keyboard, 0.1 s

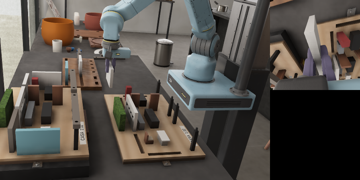R -63 377 1054, 0 100 0, 97 0 22, 10. Base. Camera 508, 4 40 92, 99 -11 0

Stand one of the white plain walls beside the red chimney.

> d14 f9 s14 x4
